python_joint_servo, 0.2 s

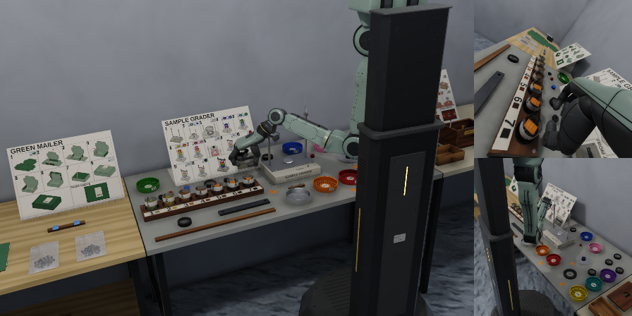R joints -47 -1 110 22 -69 -30, 348 423 99, 3 14 -99, 23 96 15, 15, tips 22 32 129, 23 80 131, 8 52 90, -14 48 80. Torso joints 667. Base. Camera -1335 847 957, 88 -21 -42, -26 -96 -6
arm.servo_j([-0.814, -0.013, 1.913, 0.392, -1.208, -0.529])
arm.gripper.move(0.015)
arm.move_thumb(0.022, 0.032, 0.129)
arm.move_index(0.023, 0.080, 0.131)
arm.move_middle(0.008, 0.052, 0.090)
arm.move_ring(-0.014, 0.048, 0.080)
torso.move(0.667)
base.move(0.000, 0.000, 0.000)

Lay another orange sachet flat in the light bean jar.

arm.servo_j([-0.798, -0.034, 1.934, 0.440, -1.243, -0.611])
arm.gripper.move(0.016)
arm.move_index(0.023, 0.081, 0.131)
